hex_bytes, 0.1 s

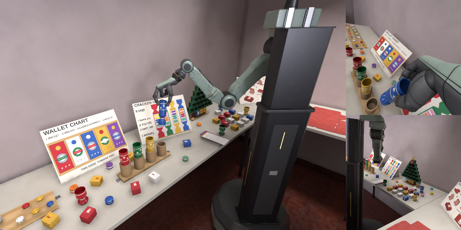R -68 393 1027, -9 97 -21, -97 -4 25, 39, tips 20 26 148, 30 83 150, 8 85 149, -14 51 67. Base. Camera 727, -1 42 91, 100 2 0

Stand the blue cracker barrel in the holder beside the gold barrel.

8738018FB82E7FE7E1C9A800800800800800800800800800800800800800800800
